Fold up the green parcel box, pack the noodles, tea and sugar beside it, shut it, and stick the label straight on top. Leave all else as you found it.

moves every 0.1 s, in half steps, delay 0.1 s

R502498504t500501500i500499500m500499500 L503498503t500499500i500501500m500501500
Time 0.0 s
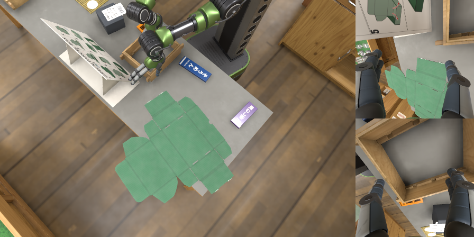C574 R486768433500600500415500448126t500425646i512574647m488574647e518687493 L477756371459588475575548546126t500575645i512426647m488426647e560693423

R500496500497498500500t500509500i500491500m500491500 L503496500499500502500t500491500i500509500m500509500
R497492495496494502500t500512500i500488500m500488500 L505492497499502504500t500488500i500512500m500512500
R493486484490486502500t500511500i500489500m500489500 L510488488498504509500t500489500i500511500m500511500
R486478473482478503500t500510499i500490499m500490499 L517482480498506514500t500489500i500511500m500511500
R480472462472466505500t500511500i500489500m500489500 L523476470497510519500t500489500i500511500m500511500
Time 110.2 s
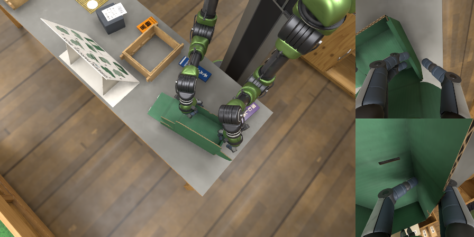C574 R539787340546589503551471581000t500498641i512514645m488517647e547754433 L569769298500600501547501412028t500524646i512480647m488477647e610760366

R502488501495496503500t500487502i500508500m500507499 L503466505i500487504
R502486504489494507500t500484504i500509501 L503468505i500496500
R500486506485492508500t500486504i500507501m500502500 Li500506496
R500484506480492512500t500491502i500501501m500499500 Li500509495
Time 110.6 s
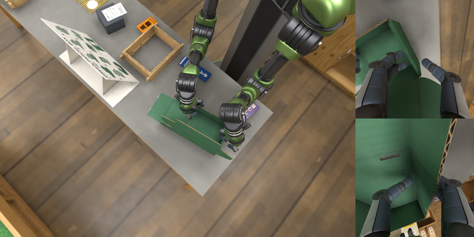C574 R539786340544590501550475583020t500485643i512521646m488523646e547754433 L570765298500600500547500412034t500524646i512469652m488477647e609760365

R500482506478494513500t500495501
R499478507477498515500t500497501 Li500503498
R499474510477504515500
R498460512478506513500
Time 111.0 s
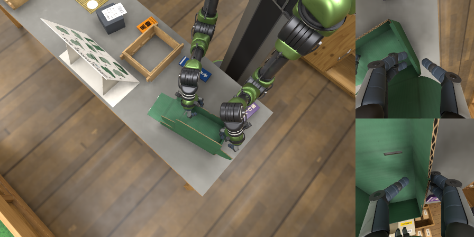C574 R539782341537592491549489586026t500479645i512521646m488521646e549756440 L570764298500600500547500412030t500524646i512477647m488477647e609760364

R497446513480506512500 L500498503
R494428513485506508500
R492420512489504507500
R491426511
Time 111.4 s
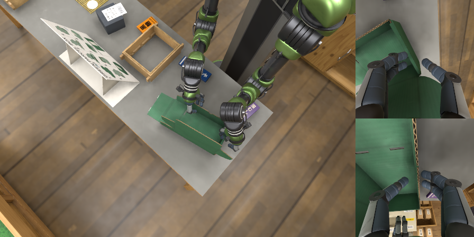C574 R538775342532593482552499585026t500478645i512521646m488521646e551757443 L570764298500600500547500412029t500524646i512477647m488477647e609760364

R494444508496502502500
R496464507
R499482504
hold
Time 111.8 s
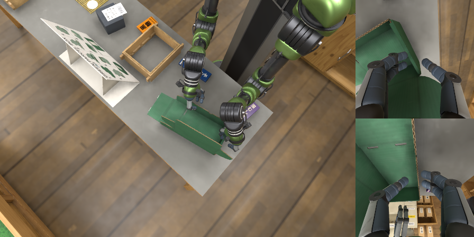C574 R537766343530593479553502585026t500478645i512521646m488521646e550757442 L570764298500600500547500412029t500524646i512477647m488477647e609760364

hold
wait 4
R500500506
hold
hold
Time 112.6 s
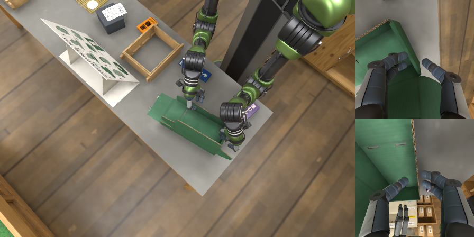C574 R537766343530593479553502585026t500478645i512521646m488521646e550757441 L570764298500600500547500412029t500524646i512477647m488477647e609760364

R500498503
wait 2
R502494501 L500494503
R500482503e500482500 L500482503e498482499
R500464503e500464500 L500462503e498464499
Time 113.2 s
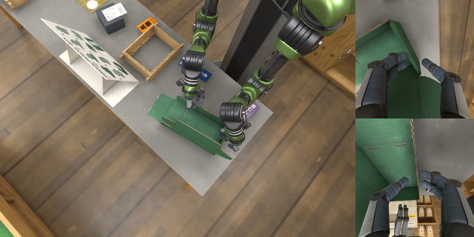C574 R537765343530593479553502585026t500478645i512521646m488521646e550757441 L570764298500600500547500412029t500524646i512477647m488477647e609759364

R500444503e498448499 L502444501e497448497
R500432503e498442496 L502432501e494442495
R502432501e500440494 L502430501e494442495
R502436501e498440496 L500434503e495442496
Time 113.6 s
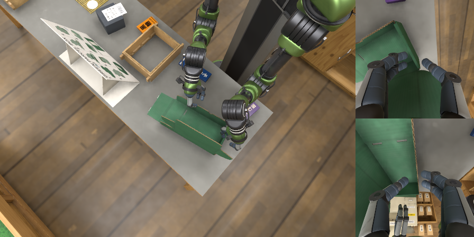C574 R537757343530593479553502585026t500478645i512521646m488521646e550751441 L570756298500600500547500412029t500524646i512477647m488477647e608753364

R502444501e500442500 L500444503e502442501
R500458503e502448507 L500458503e506446508
hold
hold
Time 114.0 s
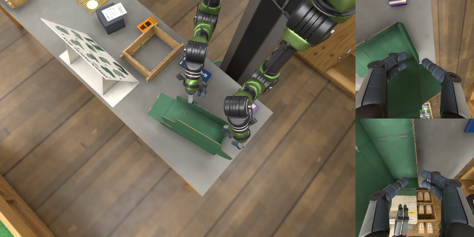C574 R537749343530593479553502585026t500478645i512521646m488521646e550740441 L570747298500600500547500412029t500524646i512477647m488477647e609743364

hold
hold
hold
B500497503
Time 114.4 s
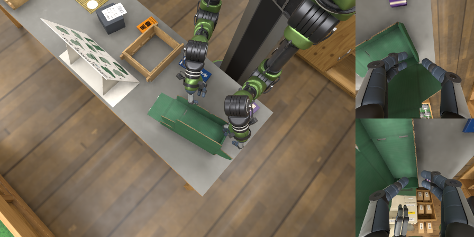C574 R537749343530593479553502585026t500478645i512521646m488521646e550740442 L570747298500600500547500412029t500524646i512477647m488477647e609742365

B502489513
B505475529
B509461545
B512450557
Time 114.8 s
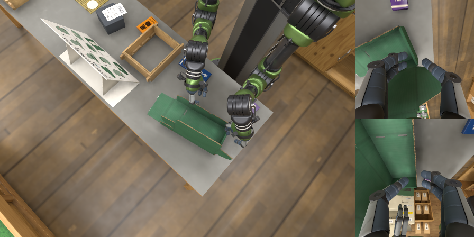C574 R538748344531593481548502587026t500478645i512521646m488521646e546740443 L573747300500600500552500415029t500524646i512477647m488477647e608742368

B515443566
B516439571
B516438572
B514442568
